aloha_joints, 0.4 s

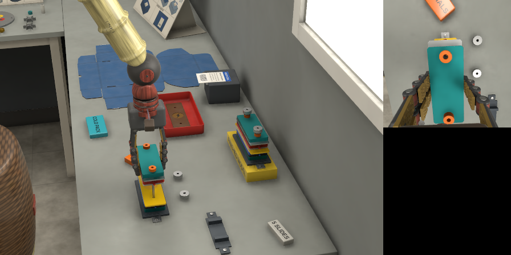R joints -3 11 42 100 0 27 -87, 511 27 115, 0 0 -100, 100 0 0, 55. Torso joints 292. Base. Camera 361 -1373 1059, 16 84 -51, 98 -19 -1
[-0.054, 0.201, 0.725, 1.741, 0.002, 0.465, -1.520, 0.42, 0.292, 0.000, 0.000, 0.000]

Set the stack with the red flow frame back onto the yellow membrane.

[-0.055, 0.235, 0.741, 1.724, 0.002, 0.432, -1.520, 0.23, 0.293, 0.000, 0.000, 0.000]
